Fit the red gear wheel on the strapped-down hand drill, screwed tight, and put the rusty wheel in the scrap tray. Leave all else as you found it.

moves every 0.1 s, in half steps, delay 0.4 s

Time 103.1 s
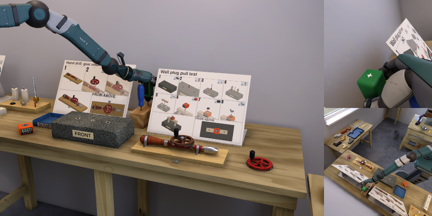C517 R482585630522556580596502472050t515513625i521579626m504579625e384503557

R483472470500502500500
R479460459500502500500
R479450454497504499500
R484446455
R488452462497502499500
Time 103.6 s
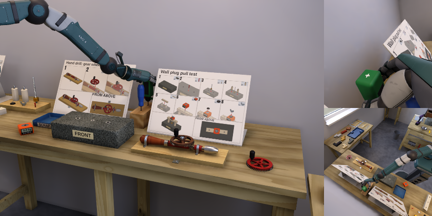C517 R481583627523556580596502472054t515512625i521582626m504581625e383500557

R490466474498502501500
R495480485
R498490494
hold
hold
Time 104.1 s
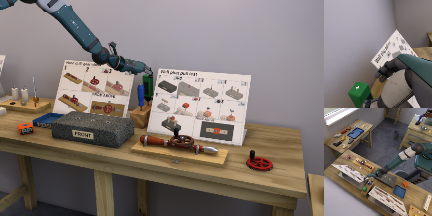C517 R476570616525557578595500469054t515512625i521582626m504581625e381482552

R501500497
hold
R500500500
hold
R500500500
hold
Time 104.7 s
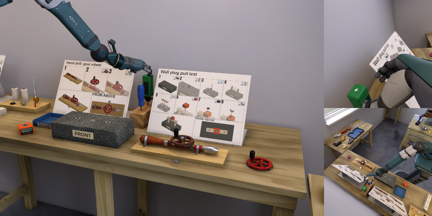C517 R476569614526558578595500468054t515512625i521582626m504581625e380478551

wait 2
R491504480493498498500t500488500i501512500m500512500
R482510456487498498500t500477499i500520500m500524500
R473516431480498499500t500478498i500519499m500523499
R465520417474496499500t500486498i500510499m500514499
R460522408472494500500i500506499
R459522406470494500500
R459524404470494500500
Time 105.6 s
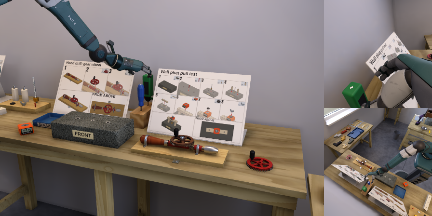C517 R474570610525561575595498469076t515502625i521593626m504592626e380476549

R461524404471494502500
R461524404471494502500
R460524402472494504500
R460524402472494506500
R461524404472494506500
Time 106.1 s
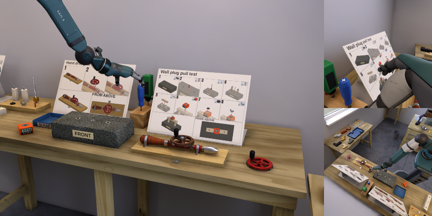C517 R463577585523578558596490475096t515488623i521604625m504606625e379467540

R462524403474494505500
R462526401475494507500
R462524401476496509500
R462524401476496509500
R462526401476494511500
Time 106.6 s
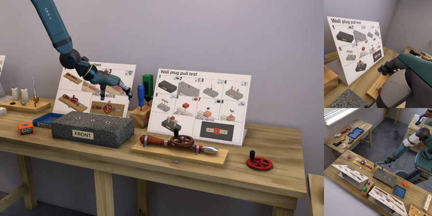C517 R452584558517591537598488483096t515488623i521604625m504606625e378461530

R462526401476496511500
R462524403479496512500
R467522410481496511500
R474518429486498507500
R482512451491500505500
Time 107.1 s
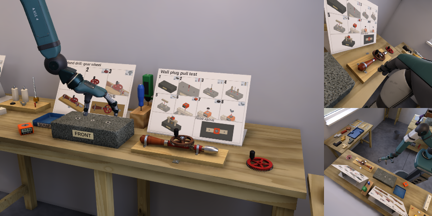C517 R442590534510598518599491490096t515488623i521604625m504606625e378459519

R490506474495500504500
hold
R500500494
R501500496
hold
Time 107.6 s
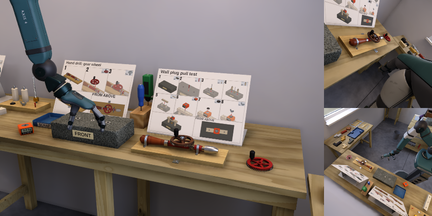C517 R432596511501600501600499493096t515488623i521604625m504606625e379459509

B500500490
B500500472
R499500498 B500500455
B500500448
R499500498 B500500452
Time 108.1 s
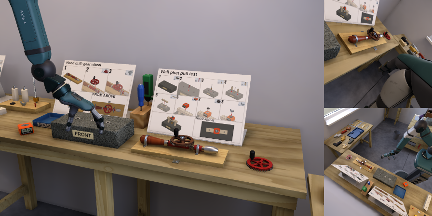C517 R432597509500600500600500494096t515488623i521604625m504606625e379459508

B500500465
R501500502 B500500483
R501500504 B504500496
B510500501
B518500501
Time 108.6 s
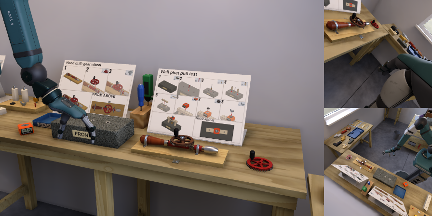C517 R429597489500600500598500479096t515488623i521604625m504606625e376459496

B526500501
B534500501
B541500501
B547500500
B553500500
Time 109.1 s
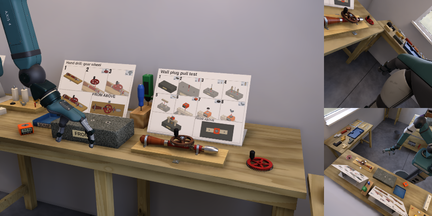C517 R431596483500600500597500476096t515488623i521604625m504606625e379459492

B558500500
B562500501
B565500501
B568500500
B570500500
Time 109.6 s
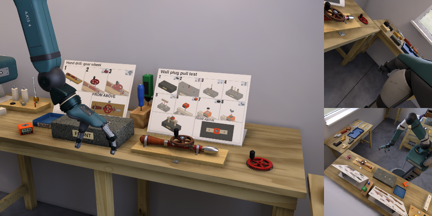C517 R451596471500600500597500476096t515488623i521604625m504606625e399459480

B572500500
B571500500
B570500500
B568500501
B565500501
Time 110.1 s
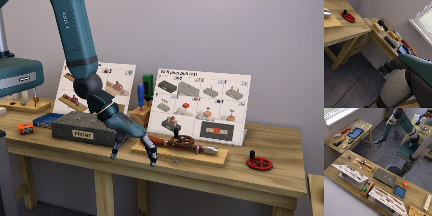C517 R481597452500600500597500476096t515488623i521604625m504606625e430459461

B561500500
B557500500
B552500500
B546500500
B539500500
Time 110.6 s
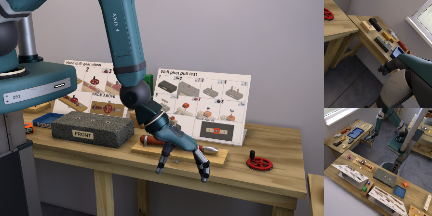C517 R514597432500600500597500476096t515488623i521604625m504606625e461459441

B532500500
B524500500
B517500500
B509500500
B503500503
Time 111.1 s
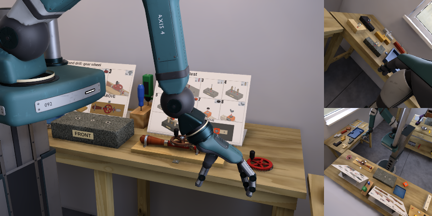C517 R537597418500600500597500476096t515488623i521604625m504606625e484459426

B500500509
B499500518
B499500528
B500500538
B500500547
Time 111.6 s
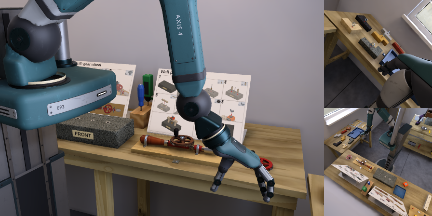C517 R544597414500600500597500476096t515488623i521604625m504606625e491459422

R501500502 B500500554
B500500561
B500500567
B500500572
B500500576
